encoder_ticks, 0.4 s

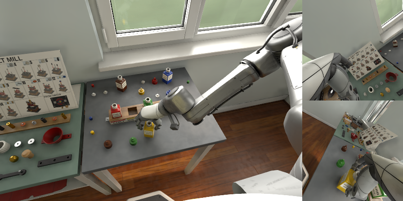R joints 76 56 -119 128 7 -27 70, 449 -81 60, 0 0 -100, 40 92 0, 50, tips 13 18 134, 26 84 135, 7 84 135, -11 44 71. L joints -1 87 45 124 92 -97 32, 441 515 482, 0 0 -100, -100 0 0, 104, tips 9 10 133, 25 -112 135, 7 -113 135, -11 -113 131. Torso joints 716. Base. Head -13 51. Camera 128 -16 659, 61 -14 -78, -23 -97 0
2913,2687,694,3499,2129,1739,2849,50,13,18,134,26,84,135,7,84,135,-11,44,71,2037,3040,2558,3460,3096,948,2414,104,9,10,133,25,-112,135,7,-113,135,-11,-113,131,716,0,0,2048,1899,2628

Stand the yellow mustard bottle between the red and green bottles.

2910,2687,696,3498,2127,1738,2849,44,14,22,134,26,80,135,7,80,135,-11,44,72,2037,3040,2557,3460,3096,948,2414,104,9,10,133,25,-112,135,7,-113,135,-11,-113,131,716,0,0,2048,1899,2628
